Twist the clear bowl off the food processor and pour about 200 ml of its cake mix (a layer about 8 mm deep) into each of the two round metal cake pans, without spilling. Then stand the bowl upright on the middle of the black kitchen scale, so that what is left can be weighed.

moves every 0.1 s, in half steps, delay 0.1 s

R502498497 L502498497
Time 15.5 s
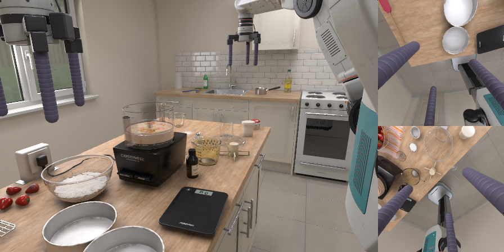C515 R565511549500600500543500590116e600458457 L443519347500600500543500591116e541456332

Re506502509
Re524498515
Re535498520
Re538500522
Re537502523
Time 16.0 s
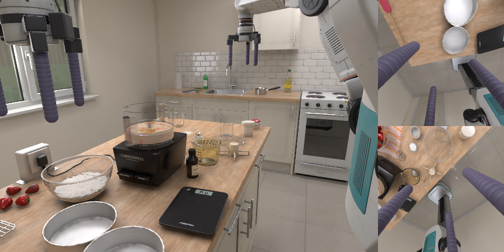C515 R565511549500600500543500590116e605457459 L443519347500600500543500590116e541456332

Re536502525
Re535504527
Re535508527
Re534512528
Re533512530
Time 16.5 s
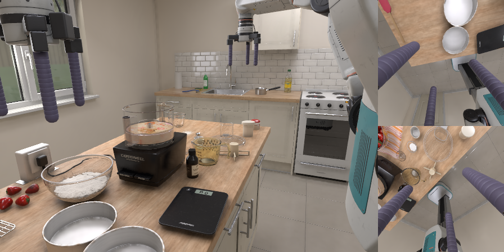C515 R565511549500600500543500590116e616458465 L443519347500600500543500590116e541456332

Re530514531
Re529516530
R500498496e526518530
Re525520532
Re524522534
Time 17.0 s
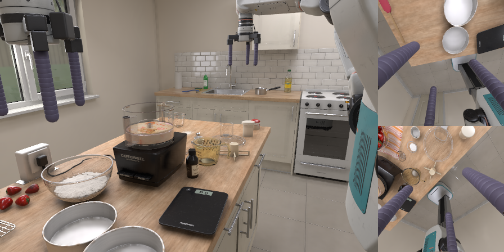C515 R565511549500600500543500590116e626461472 L443519347500600500543500590116e541456332

Re522524533
Re518526532
Re516528531
Re515528533
Re513528532
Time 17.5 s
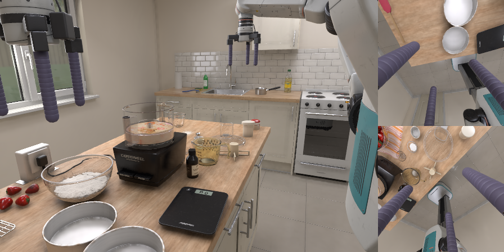C515 R565511549500600500543500590116e634467480 L443519347500600500543500590116e541456332

Re509528531
Re505530529
Re504530528
Re504530528
Re502530527
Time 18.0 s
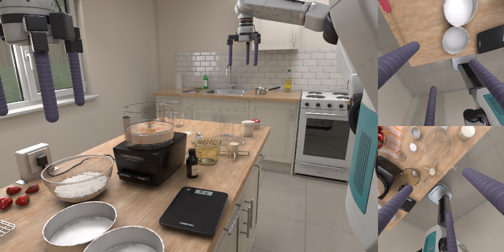C515 R565511549500600500543500590116e639475488 L443519347500600500543500590116e541456332

Re498530525
Re497530524
Re495528523
Re493528522
Re493526519
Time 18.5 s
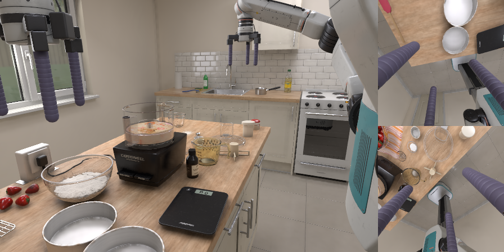C515 R565511549500600500543500590116e640483495 L443519347500600500543500590116e541456332

Re491526518
R500498496500500500460e489524517
R493500489501502503460e494520513 L497498489502506501500
R485504479501504506460 L492498479502512501500
R467512458503506511460 L486496463504520500500
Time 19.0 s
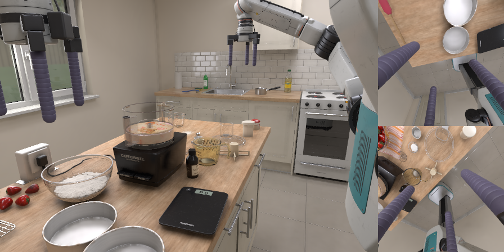C515 R564512548499600500544501590097e640490499 L443519346500600500545500589116e541456331

R448516439504508517483e514534518 L480494450504530500500
R435520426503512521500e513540520 L475494442505536503500
R428524422503514525500e514536516 L472494443505536503500
R428526419503514525500e509536515 L475492442505536503500
R428526419503514525500e501538517 L475492442505536503500
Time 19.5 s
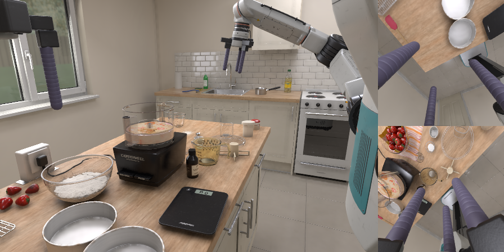C515 R548518531481598505552506585066e645498503 L436518333499600505570497571116e536457320

R427526421503514525500e498532515 L475492442506536501500
R427526421502514527500 L475494442506536501500
R426526418502514527500 L473494441505536503500
R428524419505512527500 L475494442505536503500
R428524419505512527500 L477492443505538503500
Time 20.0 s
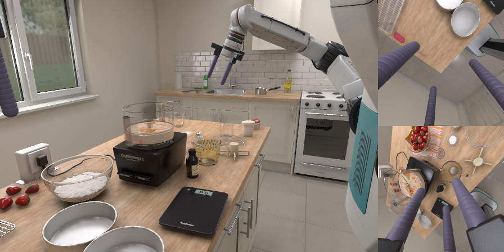C515 R528526509461591512561516578066e645504506 L429516317500599511590495542116e528461306

R427524421503514525500e474492500 L477494443503536502500
R428526422503514525500e465488499 L477492443503536502500
R428526422503514525500e460480496 L476494447506536501500
R428524422505512527500e451472491 L482494458503528502500
R428524422505512527500e442466487 L489496469502518501500
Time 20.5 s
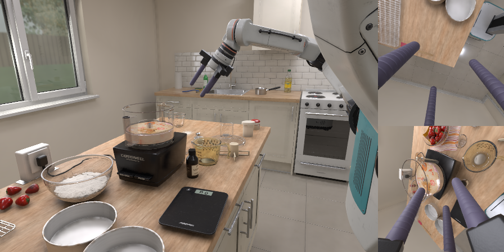C515 R508533488443579522566528570066e637500505 L422514302503599515600496509116e518471295

R430524423504514528500e432462481 L498496485502510501500
R430526423502514527500e422460475 L503498495
R430526423503512525500e410460467
R432524424505512527500e401462459
R432526424505514527500e393466452
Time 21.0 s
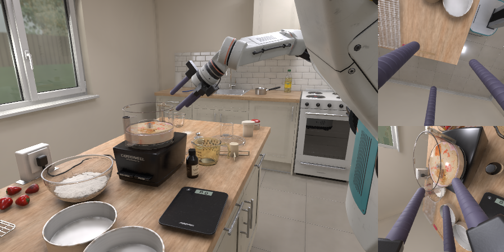C515 R488540467430563533567541562066e618489499 L420514299503599516600496502116e514474293

R432524424505514527500e385474442
R430524428506514525500e383482434
R430526435504512524500e384494430
R442522454503510521500e408504443
R462516478503506514500e437516468
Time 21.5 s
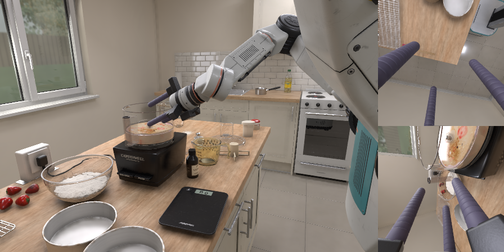C515 R468547447423545545564554555066e589482482 L420514299503599516600496502116e515474294

R474512493502504508500e454538497
R475508494502504508500e453566518
R474512493502504508500e452588527
R473512495501504510500e455596526
R468514506502504508500e463580517
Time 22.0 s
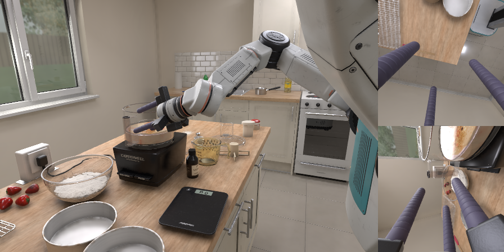C515 R460551444422538549562558553066e575495481 L421514299503599515600496502116e515474294

R459520524502504508500e472554504
R464518532e481534500
R479512527
R493504519
hold
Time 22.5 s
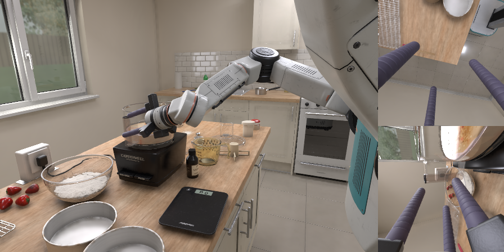C515 R451555449421535551561560552066e569508484 L420514299503599516600496502116e515474293

hold
hold
R502498501
hold
hold
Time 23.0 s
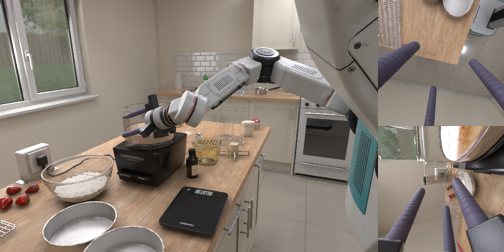C515 R450556450421535551560560552066e569508484 L420514299503599516600496502116e515474293

R506496501 L508496503
L510494504
hold
L506498501
hold
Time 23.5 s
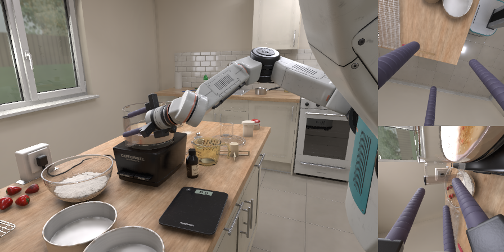C515 R451555450421535551560560552066e570508484 L421513300503599516600496502116e515473293

hold
R492504509
R479510518
R471516524
R463520529
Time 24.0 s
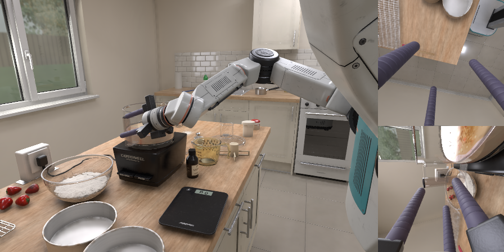C515 R447557452421535551560560552066e569509484 L421513299503599516600496502116e515473293

R460518529
R465514525
R476510520501500503500
R487504513501500503460
R497500508500500500460
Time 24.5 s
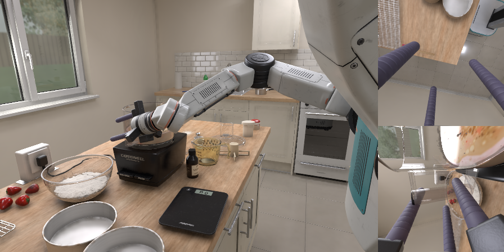C515 R437562459421534552560560552066e565513482 L421514300503599516600496502116e516473293

R504498505500500500460e499510502
R505498503500500500460
R503500499500498500460
R503500499504500498460
R503500499507500497460
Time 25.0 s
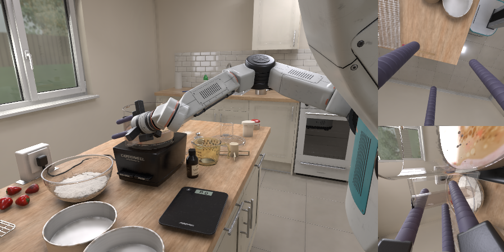C515 R437562460421534551559563550050e566514483 L421513300503599516600496502116e515474293

R503500499507500497460
hold
hold
hold
R509500494507494497508
R515500488507486497500
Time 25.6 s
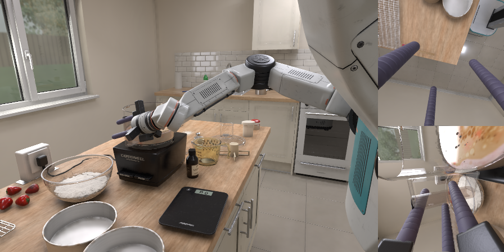C515 R437562460421534551559563550049e566514483 L421513300503599516600496502116e515474293

R526500481508476495500
R538500477508470495500
R543500477508466495500
R544500478508466495500
R545500481508466498500
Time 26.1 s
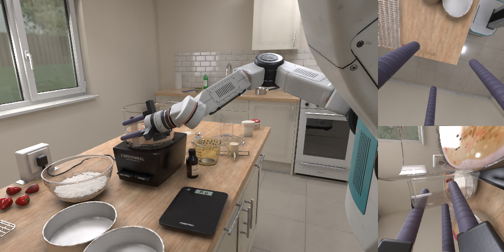C515 R445562456410534529544563564050e577513492 L421513300503599516600496502116e515474293

R546500484508466498500
R541496488510472499500
R533490492512478500500
R519480496514488500500
R510474499519496500500
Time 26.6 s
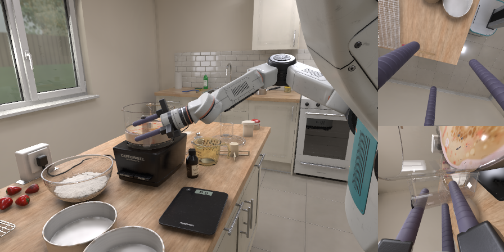C515 R454562453406534506527563573050e593514502 L421513300503599515600496502116e515474293

R504472498
R503474499
hold
hold
hold
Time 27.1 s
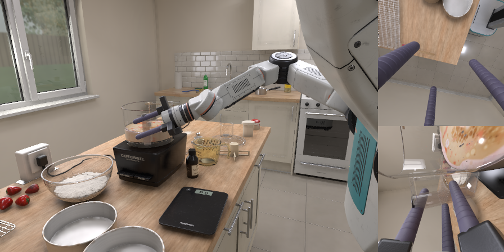C515 R455560452406535504526562574051e595512502 L421513300503599516600496502116e516473293

R503478502
R504462500
R506434501518500502500
R510410499518498502500
R520394494518488502500
